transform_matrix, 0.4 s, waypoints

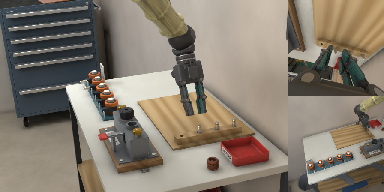R 853 -345 100, 0 -42 -91, 100 -5 2, 29. Camera 311 -1546 686, 28 88 -38, 95 -32 -6
matrix: 0.053 0.999 -0.002 0.853 0.907 -0.049 -0.419 -0.345 -0.418 0.021 -0.908 0.100; gripper: 0.029

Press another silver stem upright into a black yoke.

matrix: 0.027 0.999 -0.017 0.856 0.905 -0.032 -0.425 -0.353 -0.425 -0.004 -0.905 0.088
